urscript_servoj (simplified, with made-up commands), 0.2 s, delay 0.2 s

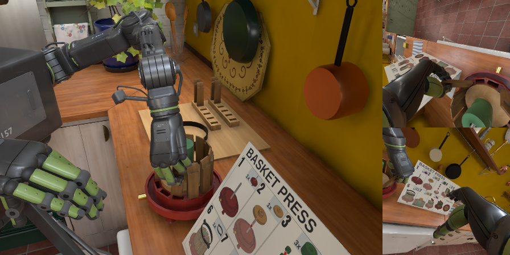R joints 118 76 -87 117 -94 61 -153, 478 -280 1223, 31 11 -94, 89 32 33, 96, tips 15 -12 123, 21 106 124, 4 106 125, -13 107 122, -28 104 102. L joints 113 12 -107 77 109 -59 -27, 542 -20 1092, 25 32 -91, -14 95 29, 7, tips 14 -36 124, 23 -58 125, 6 -59 125, -10 -43 55, -22 -42 50. Torso joints 451. Base. Camera 730 -478 1502, -28 81 -51, 95 32 -1
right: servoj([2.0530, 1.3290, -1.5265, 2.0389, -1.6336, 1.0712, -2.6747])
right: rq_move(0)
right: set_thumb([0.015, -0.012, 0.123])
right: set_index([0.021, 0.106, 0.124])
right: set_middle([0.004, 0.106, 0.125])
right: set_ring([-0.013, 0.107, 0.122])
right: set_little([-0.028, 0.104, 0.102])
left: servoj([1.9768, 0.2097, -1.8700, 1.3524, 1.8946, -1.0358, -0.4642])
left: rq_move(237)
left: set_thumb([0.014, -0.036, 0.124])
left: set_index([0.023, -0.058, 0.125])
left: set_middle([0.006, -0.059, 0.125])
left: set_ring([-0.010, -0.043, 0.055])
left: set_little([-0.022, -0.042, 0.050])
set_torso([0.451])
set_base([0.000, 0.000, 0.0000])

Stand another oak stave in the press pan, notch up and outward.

right: servoj([2.0530, 1.3300, -1.5265, 2.0388, -1.6331, 1.0709, -2.6755])
left: servoj([1.9688, 0.2215, -1.8766, 1.3649, 1.8813, -1.0186, -0.4491])
left: rq_move(255)
left: set_thumb([0.017, -0.055, 0.117])
left: set_index([0.022, -0.048, 0.122])
left: set_middle([0.006, -0.050, 0.121])
left: set_ring([-0.010, -0.042, 0.056])
set_base([0.000, 0.000, -0.0001])
